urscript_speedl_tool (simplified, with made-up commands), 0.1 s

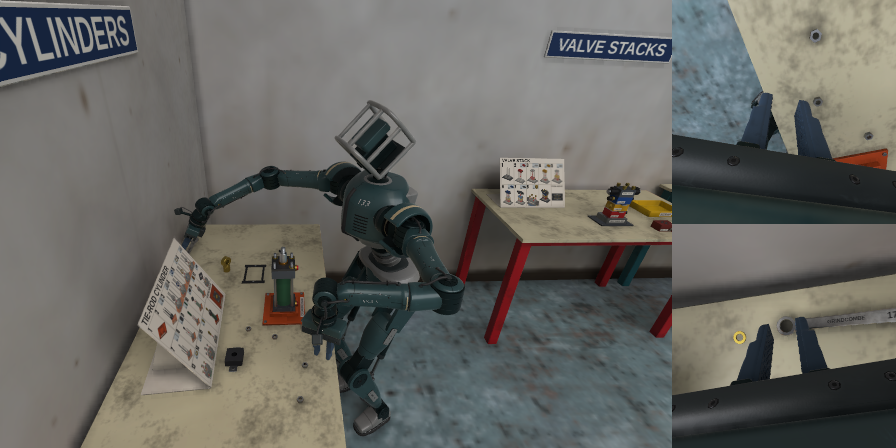R -597 884 1352, -49 87 -8, -17 0 99, 25. L 6 814 740, 1 100 0, -91 0 41, 25. Base. Camera 967, 2 48 88, 100 -5 0

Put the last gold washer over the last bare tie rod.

right: speedl(in_tool([-0.020, 0.003, 0.071, -0.07, 0.05, 0.10]), a=5)
right: rq_move(198)
left: speedl(in_tool([0.000, 0.000, 0.000, 0.00, 0.00, 0.00]), a=5)
left: rq_move(197)
set_base([0.000, 0.000, 0.00])
